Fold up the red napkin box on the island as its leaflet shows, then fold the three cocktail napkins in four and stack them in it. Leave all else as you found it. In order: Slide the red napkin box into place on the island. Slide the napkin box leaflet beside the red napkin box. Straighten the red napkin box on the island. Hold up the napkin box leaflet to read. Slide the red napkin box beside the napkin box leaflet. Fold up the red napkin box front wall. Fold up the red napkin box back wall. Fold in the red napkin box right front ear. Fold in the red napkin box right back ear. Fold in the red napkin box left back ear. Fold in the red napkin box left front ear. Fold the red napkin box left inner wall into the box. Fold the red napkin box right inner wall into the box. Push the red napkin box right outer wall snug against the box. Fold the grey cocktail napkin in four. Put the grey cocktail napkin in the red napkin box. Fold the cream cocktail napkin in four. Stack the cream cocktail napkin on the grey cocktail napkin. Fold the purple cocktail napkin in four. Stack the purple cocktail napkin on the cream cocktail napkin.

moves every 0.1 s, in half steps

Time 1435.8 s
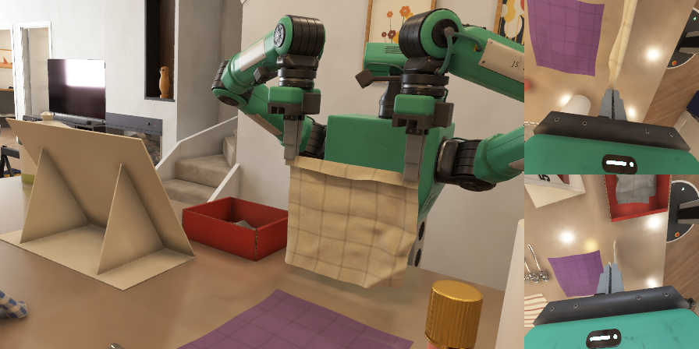C511 R515532456500600500557500582002e483498541 L561533422500600500557500582002e648503445

R488498492 L491498490
R488500492 L491498490
R489500490 L491500488
R489502490 L490502488
R487506489 L490504486
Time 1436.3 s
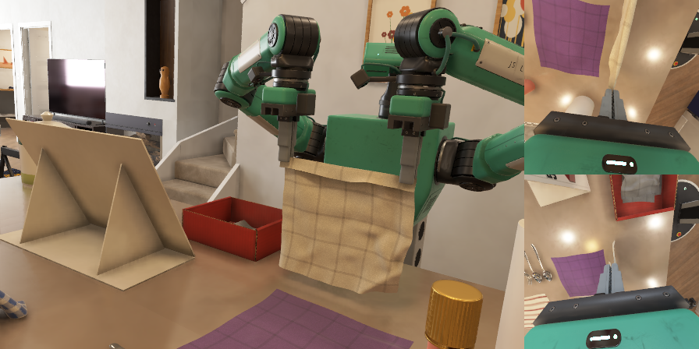C511 R513533452500600500557500582002e484499539 L559534418500600501557500582002e645503445

R487510489 L491508488
R488512492 L491510488
R491514495 L493514491
R492516497 L495516496
R499516504 L501516504
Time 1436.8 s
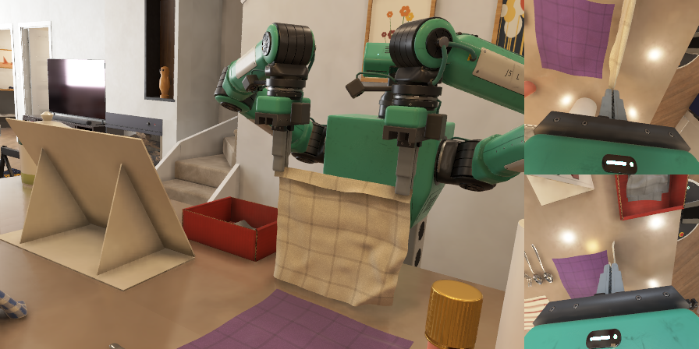C511 R510537449500600500557500582002e485501537 L557538415500600500557500582002e642505444

R504516512 L507516511
R508512518 L511512517e513502500
R511508523 L514508520
R513506524 L515504522
R513504524 L513504522
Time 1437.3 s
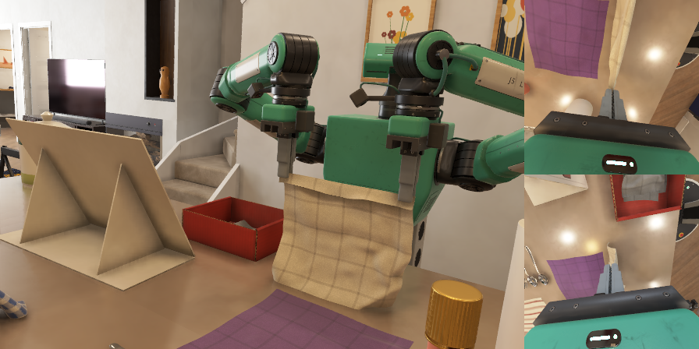C511 R513540453500600500557500582002e482502539 L560541419500600500557500582002e647506444

R511504523 L513504522
R511502523 L513504522
R513502522 L513502522
R513502524 L515500522
R511502523 L516500521
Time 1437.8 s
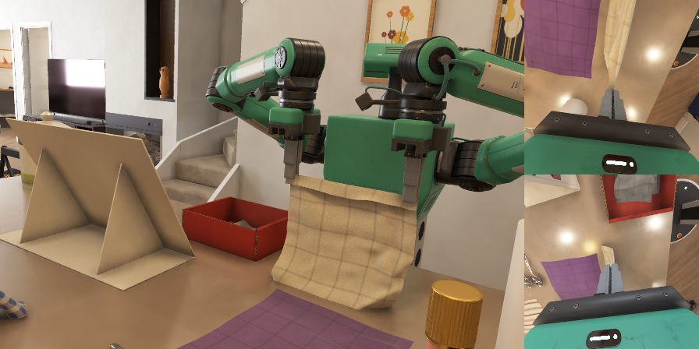C511 R517542458500600500557500582002e479502542 L563542424500600500557500582002e651507444

R512500521 L514502520
R512502521 L512502519
R512502521 L512502519
R512500521 L512500519
R510500520 L512500519e510498501
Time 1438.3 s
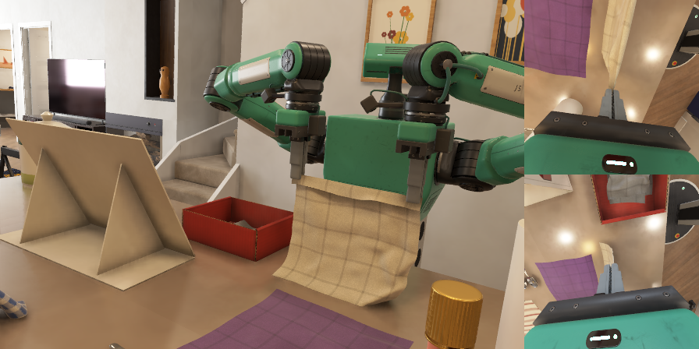C511 R520543463500600500557500582002e477502544 L566543429500600500557500582002e655508444

R508500520 L511500517e509494503
R508500518 L511500517e510500501
R507500515 L509500516
R507500515 L510500514
R507500515 L508500513
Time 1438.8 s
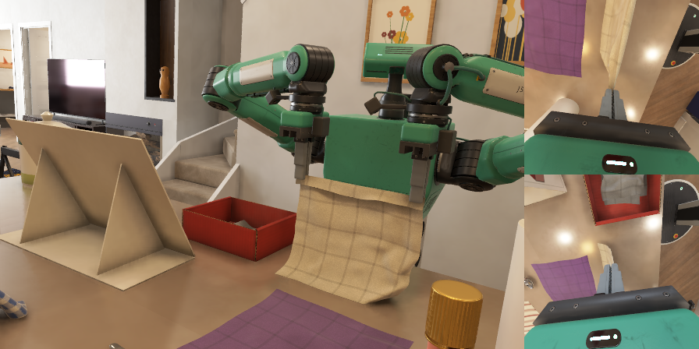C511 R522543466500600500557500582002e476502545 L568544432500600500557500582002e658508444

R506500513e499496504 L508500513
R503498510
hold
hold
hold
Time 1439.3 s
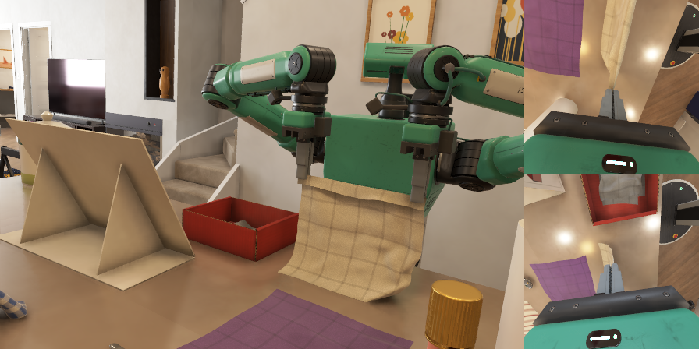C511 R523543467500600500557500582002e475501546 L569544433500600500557500582002e659508444

hold
R499496508 L502492507
R501492509500502500500 L504488508498500499500
R504486512 L503484510
R506482513 L505482510
R506480513 L508480513
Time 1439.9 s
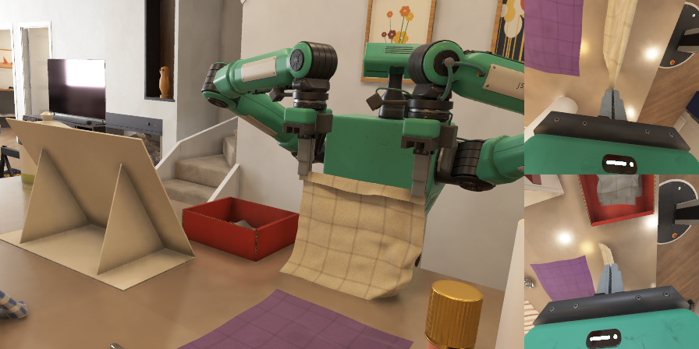C511 R524541468500600500558500581002e475499547 L570542434500600500557500582002e660507445

R507478515 L509478516
R510478519 L510478519
R512476521 L512478521
R515478524 L515478524
R516482527 L516480527
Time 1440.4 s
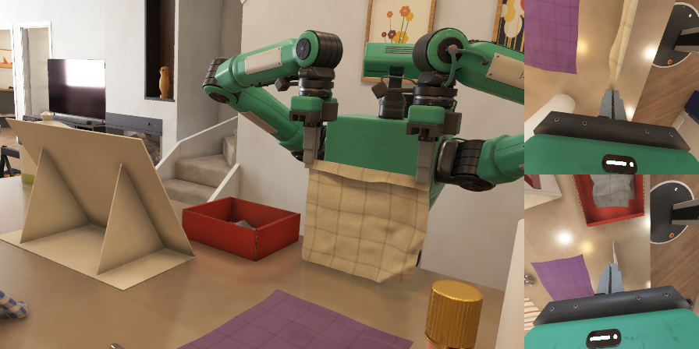C511 R527536472500600500558500581002e476496548 L573536438500600500557500582002e662505446

R517486529 L517484529
R520486533 L521486531e514492507
R522488533 L522490533e518492509
R522490533 L522492533
R520494533 L522494533
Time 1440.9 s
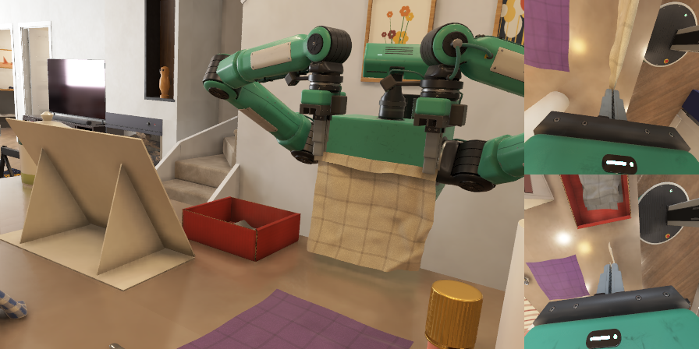C511 R532533480500600500558500581002e475494551 L578534446500600499557501582002e667504448

R520496535501500498500 L522494533
R521496535e496490511 L522496533
R522496533 L522496533
R522498533 L522498533
R520502533 L521500531
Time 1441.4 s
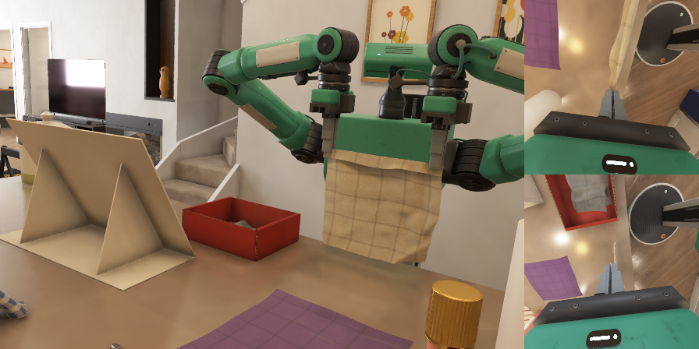C511 R538533488500600500558500581002e474491554 L584533454500600499557501582002e672504449

R517502529 L518502528
R516500527 L516502527
R515500524 L516502527
R515502524 L515502524
R512502521 L512500521
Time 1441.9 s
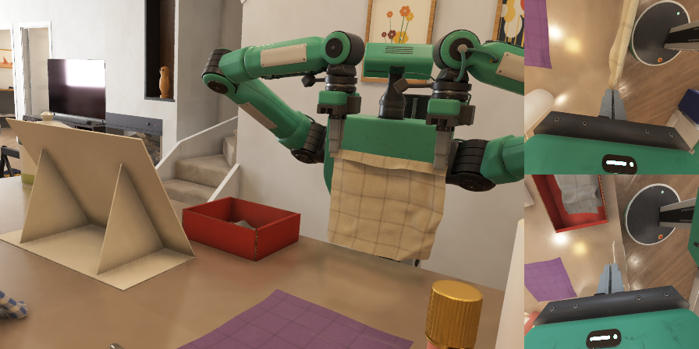C511 R543533494500600500558500581002e474491556 L588534461500600500557500582002e676505450

R510502519 L510500519e507496505
R507500515 L508500513
R506500513 L507500511
L504500508
hold
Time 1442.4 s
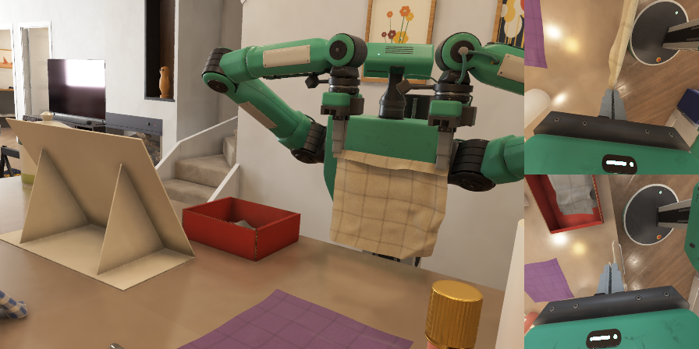C511 R545534497500600500558500581002e474490556 L590534464500600500557500582002e678505451

hold
hold
hold
R499506502499498502500 L499504502
R497512501 L497510501
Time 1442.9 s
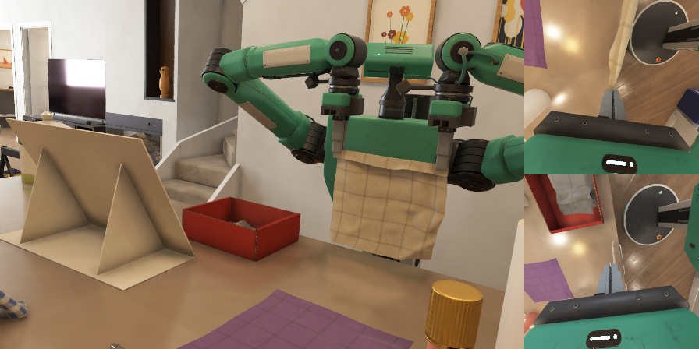C511 R545534497500600500558500582002e474490556 L590535464500600500557500582002e678505451

R496518499 L496516499
R494518498 L497518497
R494518498 L495518496
R493518495 L493518495
R492520493 L492520493
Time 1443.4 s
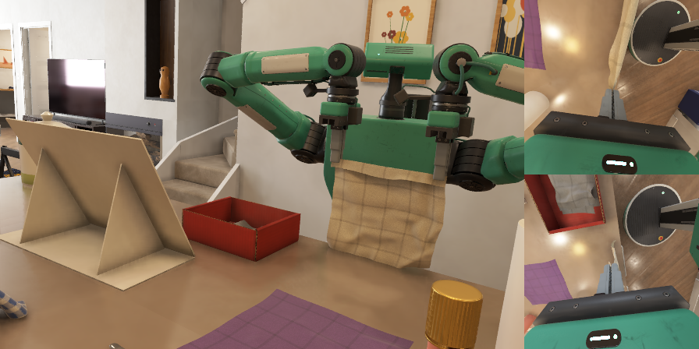C511 R543540496500600500557500582002e473493555 L589540462500600500557500582002e678507450

R491520490 L491520490
R490520488 L490518488
R488520487e497510497 L490518488500500500500
R486520486 L488518487
R486518486 L486518485e489506494
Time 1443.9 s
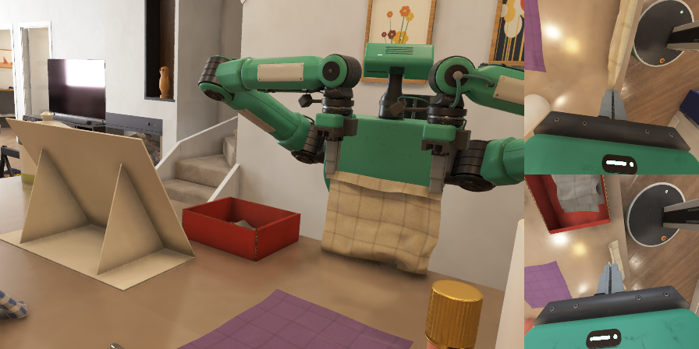C511 R541545492500600500557500582002e472496554 L586546458500600500557500582002e676510448

R486520485 L485520482e489500496
R485520482 L485520482e489506494
R483520481 L485518482e490510492
R483520481 L485520482
R483520481 L483520481
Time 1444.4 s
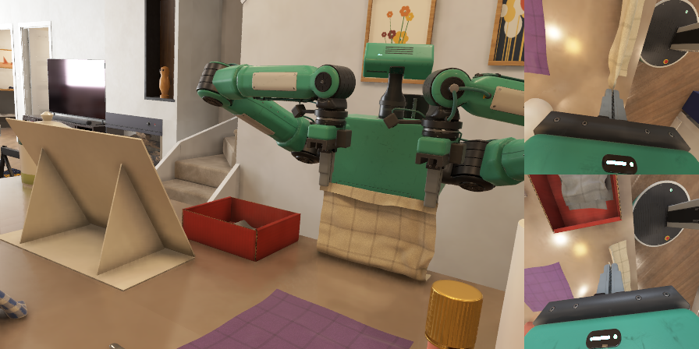C511 R537551486500600500557500582002e471500551 L582552452500600500557500582002e674511447

R483522481 L483520481
R481522481 L483520481
R481522481 L484520479
R484520479 L482520479
R484520479 L484520479
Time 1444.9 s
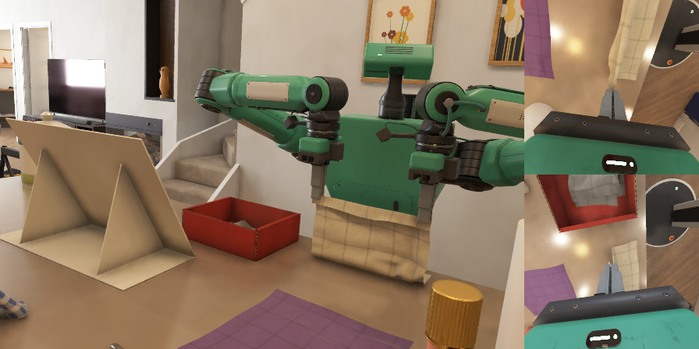C511 R532557480500600500557500582002e471504549 L578558446500600500557500582002e670514445

R482522479 L484522479
R482522479 L482522479
R481524481 L482522479500500500500e483506494
R481524481 L482522479e483506494
R484522479 L484520479e481508493
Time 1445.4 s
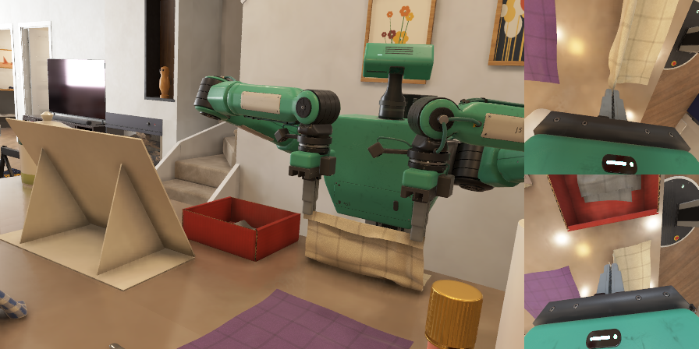C511 R528564473500600500557500582002e470509547 L573564440500600500557499582002e666516443

R484520479 L483522481e481508493
R482522479 L484522479
R481522481 L484522479
R483522481 L484520479
R483522481 L483522481
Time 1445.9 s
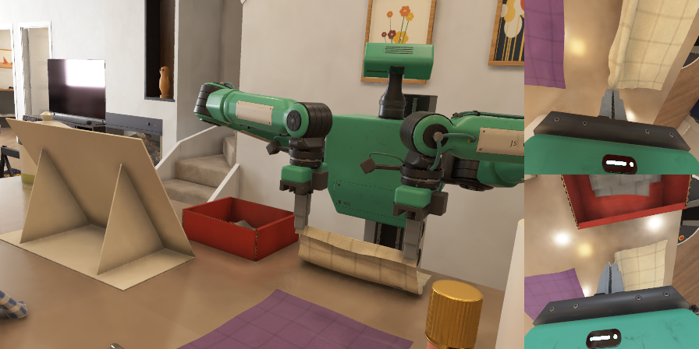C511 R523570467500600500557500582002e471513544 L569571434500600500557499582002e662518441

R483522481 L483522481
R485522482 L485520482
R485520484 L485518482
R485520484 L486520485
R485520484 L486520485
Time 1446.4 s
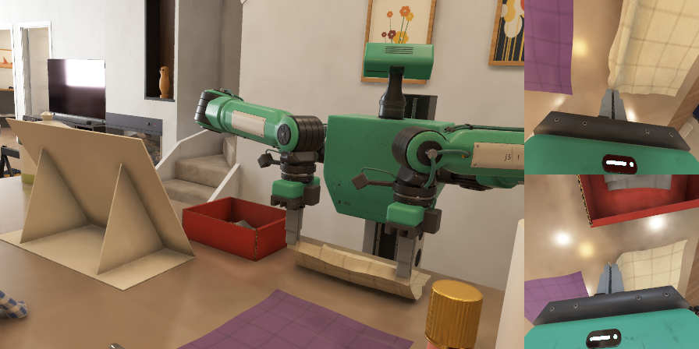C511 R519576462500600500557500582002e472517541 L565577428500600500557499582002e657521440

R486520485 L487520483
R488518485 L487518483
R488518487 L488516487
R488518487 L488516487e482504498
R488518487 L490518488
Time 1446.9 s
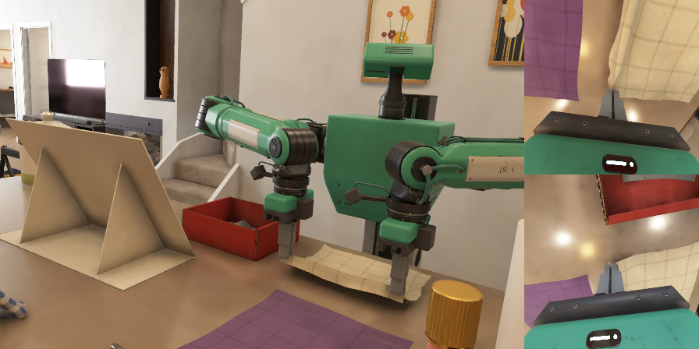C511 R516582457500600500557500582002e473521539 L562583423500600500557499582002e653524439

R489518490 L490516488
R492518493 L493516491
R493516495 L493516495
R496516499 L496516499
R501516504 L501516504
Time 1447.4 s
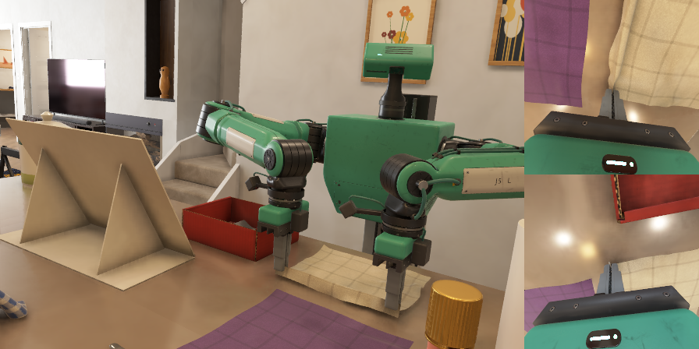C511 R514587454500600500557500582002e473524538 L560588421500600500557500582002e651526439

R502514507 L504514508
hold
R501502504 L501500503
hold
hold
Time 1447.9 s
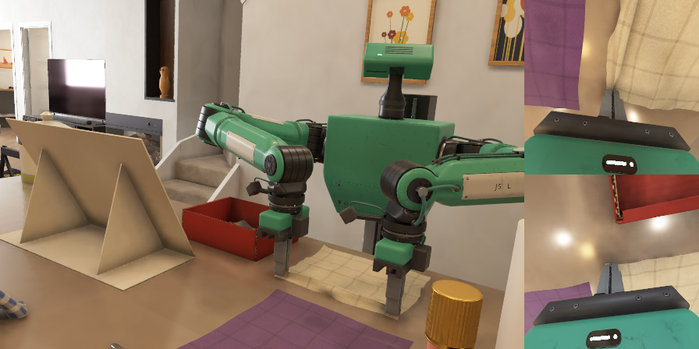C511 R515589455500600500557500582002e473525538 L560590421500600500557500582002e651527438

hold
L501500503
R499500502 L501502503
R499502502 L499502502
R499504504 L499502502
R499504504 L499504502
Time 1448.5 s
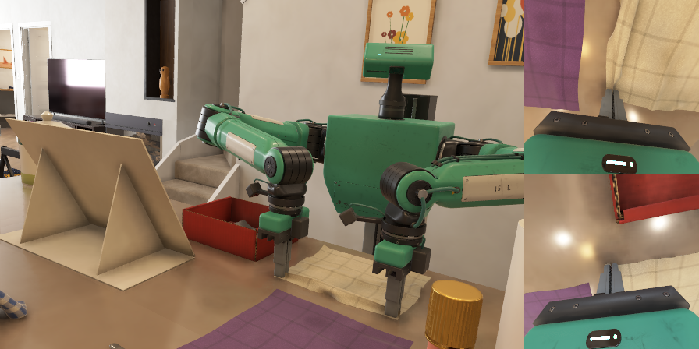C511 R515590455500600500557500582002e473525538 L560591421500600500557500582002e651527438

L501504503
R499504502
R499504502500500500510 L499504502500500500510
R497502501500500500507 L497504501500500500507
R496502499 L496504499500500500506
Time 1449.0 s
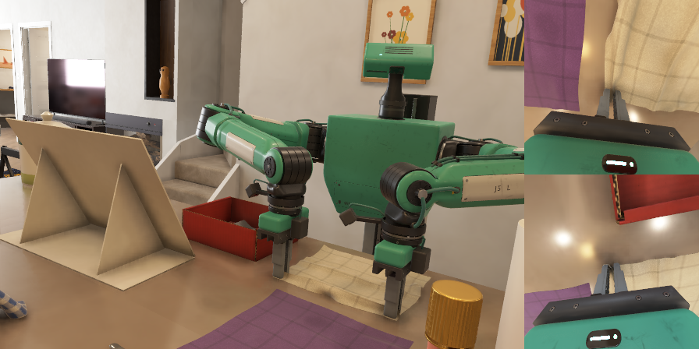C511 R514590454500600500557500582008e473525538 L560591421500600500557500582008e651527438

R495502496500500500504 L497500497
R495502496500500500510 L497500497500500500509
R497502497 L496500499
R496502499499500502505 L496498499500500500505
R497502497 L495498496
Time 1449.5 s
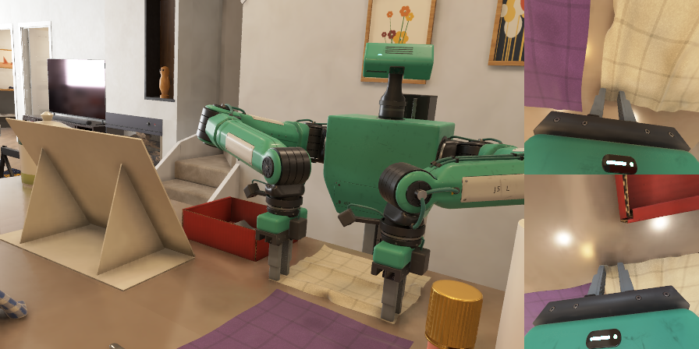C511 R514590453500600500557500582023e473526537 L559591420500600500557500582023e650528438

R497502497500500500505 L495500496500500500505
R497502497 L496502499
R496502499500500500503 L496504499500500500503
R496502499 L496504499
R496502499 L498504499
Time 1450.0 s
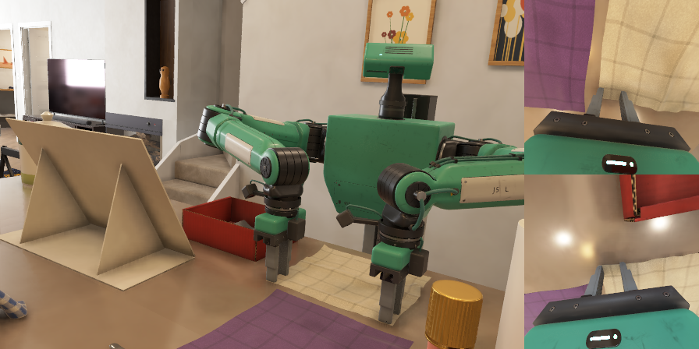C511 R513590452500600500557500582031e474526536 L558591419500600500557500582031e649528438

L498504499
hold
hold
hold
R501494503499500502497 L501494503498500499497
R502484505 L502486505498502499500
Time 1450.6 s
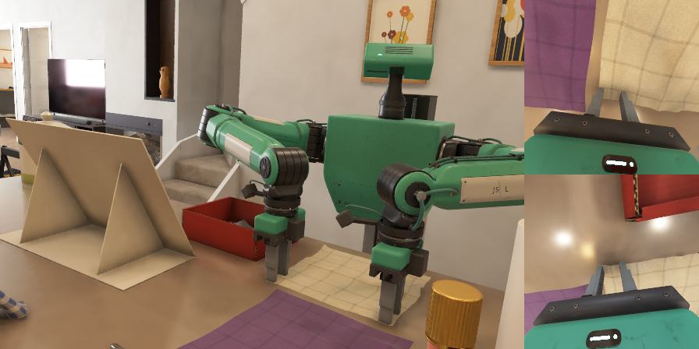C511 R513590452500600500557500582028e474526536 L558590418500600500557500582029e649528438

R506472508 L505474510
R511466517 L509466516
R516468527 L515466524
R520470533 L521470531
R524474538498500499503 L524476538500500500503
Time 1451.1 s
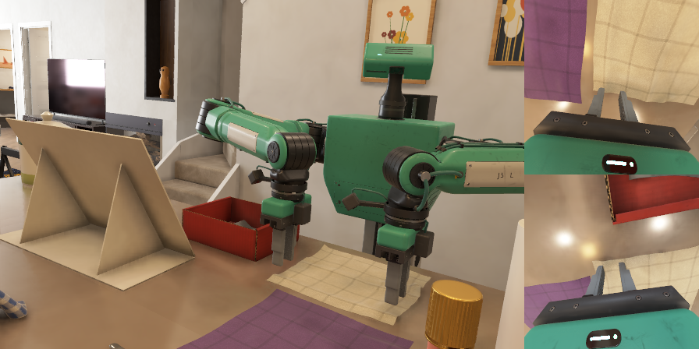C511 R516583456499600500557501582028e473521539 L562583423500600499558500581028e653525439

R529480544 L528480542e528486506
R532486547 L533484546
R533488550 L534486548
R535492551 L533492550
R534496553 L535496551
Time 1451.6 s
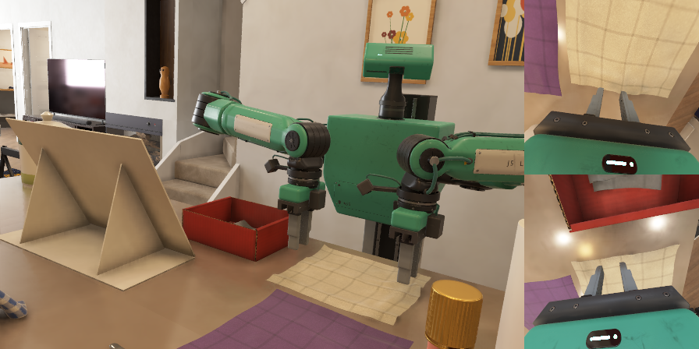C511 R524579469499600499557501582031e469518544 L570580434500600499558501582031e663523441

R534500553 L537500551
R535502551 L535502551
R533504550e497490508 L534504548
R529508549 L531506545e523500506
R529510544 L529508542e523502506
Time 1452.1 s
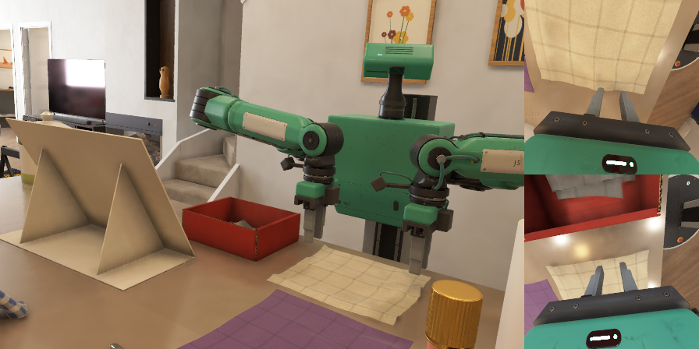C511 R533580482499600499557501582031e467515547 L579581447500600499558501581031e672524443

R528510542 L526510541e520504505
R523512536 L521512535e516506503
R519512530 L519512530
R515512524 L515512522
R512510519 L512510519
